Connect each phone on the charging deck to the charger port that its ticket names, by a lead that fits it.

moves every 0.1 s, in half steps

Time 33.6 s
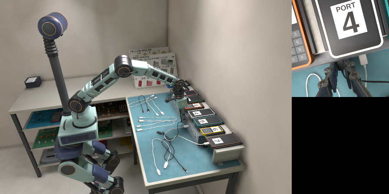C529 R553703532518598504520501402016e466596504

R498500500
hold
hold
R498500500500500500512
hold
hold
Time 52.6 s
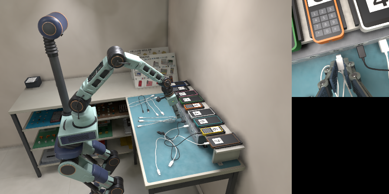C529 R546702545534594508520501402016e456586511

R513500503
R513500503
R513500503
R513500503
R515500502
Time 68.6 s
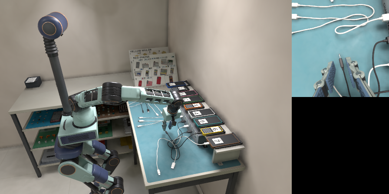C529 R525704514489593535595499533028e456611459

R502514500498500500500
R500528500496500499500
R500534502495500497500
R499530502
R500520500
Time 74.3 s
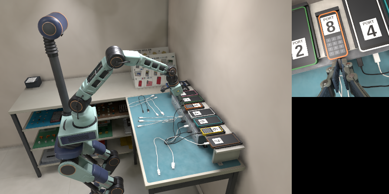C529 R552685546534594508520501402008e455585508

hold
hold
R500500500500500500520
hold
R500500500
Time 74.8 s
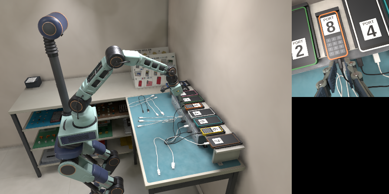C529 R552685546534594508520501402027e455585508

hold
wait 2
R496494499
R491480498
R484464483500502500500
R475454459500508500500
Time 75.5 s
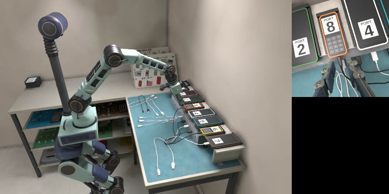C529 R551681545534594507519501402028e452582507

R471466433500518502500
R473490416500530502500
R479510408500540502500
R481518406499548502500
R482518412499550502500
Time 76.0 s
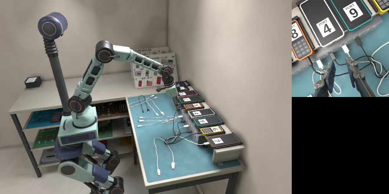C529 R544679523534594497489501401028e443576505

R481518416499550502500
R482516418500552500500
R482516420500554500500
R482516420499554502500e510506498
R484518419499554502500
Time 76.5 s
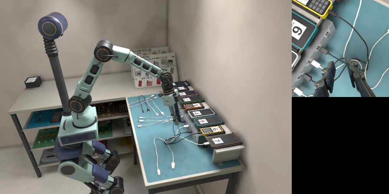C529 R539683500527595482443501418028e443576506

R484518418500556500500
R483516422500554500500
R481516422500554502500
R482516420500554502500
R482516418500552500500
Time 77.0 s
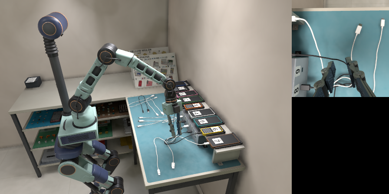C529 R535688478514595472409501458028e449580504

R479518417500552500500
R479520415500548500500
R480522412500546500500
R482532420500542500500
R483548432500536500500e531536468
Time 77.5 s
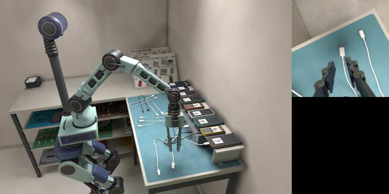C529 R529695455500595470400500502028e456586498

R489552455500524500500
R495544479
R499528496
R500512502
hold
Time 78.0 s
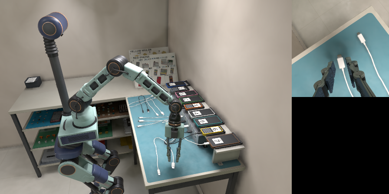C529 R528704449496596471401500513028e460592495

hold
R500506500
R500516500498502500500
R500528500
R502534501
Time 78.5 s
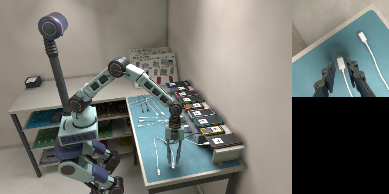C529 R528709449496595470401500514028e462593495

R500530500
R500520500
R500508500
hold
R500500500498500500472
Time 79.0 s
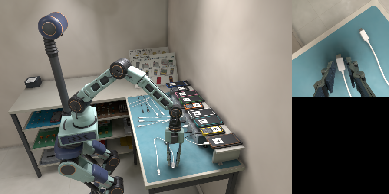C529 R528712449496595470401500514028e464596495

hold
hold
hold
hold
hold
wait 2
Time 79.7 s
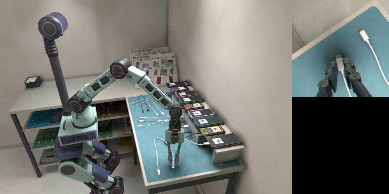C529 R528712449496595469401500514016e464596495

R500486500
R500470500500498500500
R503448503500490500500
R506430507500478500500
R511426520500466500500
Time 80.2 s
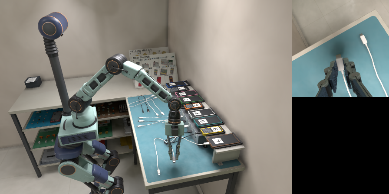C529 R529700450500595468400501502016e459590496

R519434534500454500500
R526448545498448500500
R530460548498446500500
R534468553500444500500e472480497
R532472554500444500500e475482492
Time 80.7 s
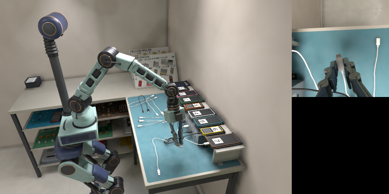C529 R537687463516594471411500454016e450582498

R530476554500442500500
R530476554500442500500
R532476554502440500500
R529478552502442500500
R532482554501442498500
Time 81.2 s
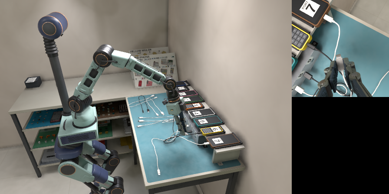C529 R545681478529594484450501414016e445578495

R532488554500442498500
R531508552500444500500
R532528548500446500500
R527552533501446498500
R521568518501450498500
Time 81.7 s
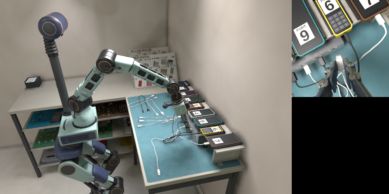C529 R553688490535594500500500400016e449583488

R514576507502458500500e530548445
R513574503500468500500
R511556501500482498500
R509536504
R504516501
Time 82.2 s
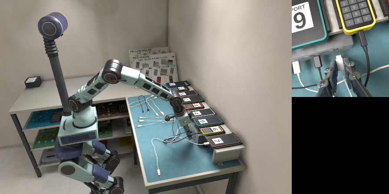C529 R556703491534594507520501402016e456593480

hold
hold
hold
R507498502500500502500
R513498503499500504500
R513500503
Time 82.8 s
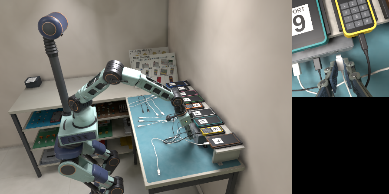C529 R558702491533594507519501402016e457595480

R513502503
R513500501
R515500502
R517500502
R521500503
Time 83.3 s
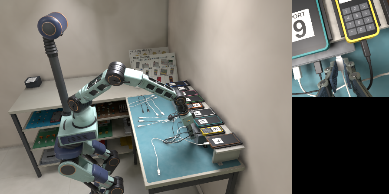C529 R560702492531595507519501402016e460597481

R524502504
R526502506
R526502506
hold
R515502502
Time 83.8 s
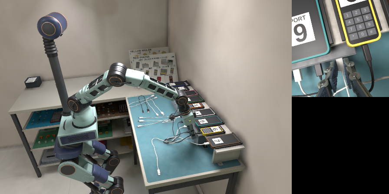C529 R561702492530595507520501402016e461599481

R506502500
R502502500
R498500500
R498500500
hold
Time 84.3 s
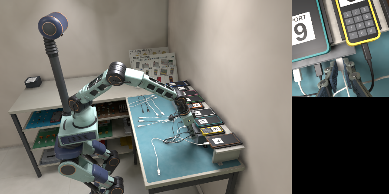C529 R561703492533594507520500402016e460597481

hold
R498500500502500500512
hold
R500500500500500500500
hold
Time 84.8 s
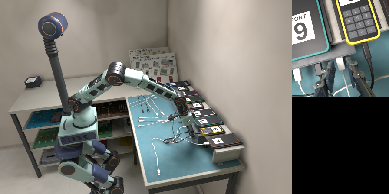C529 R561702492533594507520501402028e460597481

R498494499
R495482497
R489458497498502500500
R479434497498506500500
R468422489500516500500
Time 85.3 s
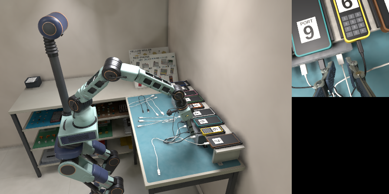C529 R557692491533594505516500401028e455591482

R460424479500530502500
R453444466500540502500
R448470455500546502500
R447492445500550502500e465470517
R451510444500550502500
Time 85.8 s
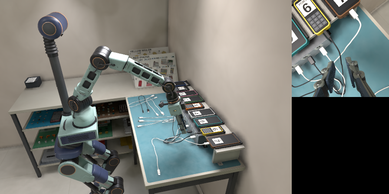C529 R544682480532595493475501403028e443579489

R451520444500552502500
R454522448500552502500
R454522448500554502500
R454522446499554502500
R454522448499554502500
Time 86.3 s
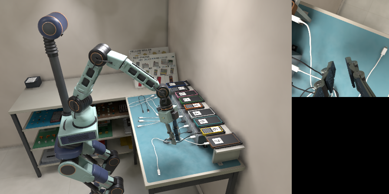C529 R531688465523595479431501427028e441576493

R454522448500554502500
R452522446500552500500
R449524443500552500500
R449526445500550502500
R446528441500548502500
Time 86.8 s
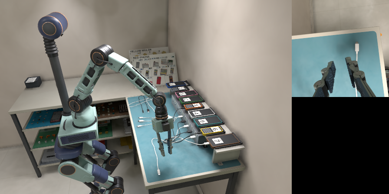C529 R517695449510595472405500468028e443577494

R449528443500542500500e506510482
R451532444500536500500
R465536457500524500500
R483534480500510500500
R492524494
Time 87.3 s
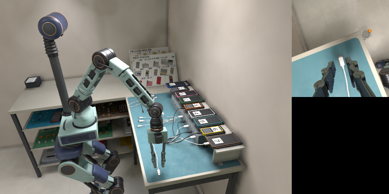C529 R508704439503596471400501491028e446581490

hold
hold
hold
R500506500500500500496
R500516500498500500500
